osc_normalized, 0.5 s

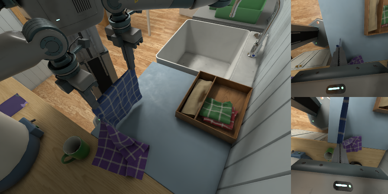R 438 -112 254, 0 1 -100, 92 39 0, 2. L 353 94 255, 0 0 -100, 92 38 0, 2. Base. Camera 802 -78 669, -54 25 -81, 55 83 -11

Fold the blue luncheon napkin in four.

[-0.116, 0.295, 0.001, -0.050, 0.109, -0.002, 0.95, -0.113, 0.295, -0.006, -0.102, 0.220, -0.001, 0.92, 0.000, 0.000, 0.000]
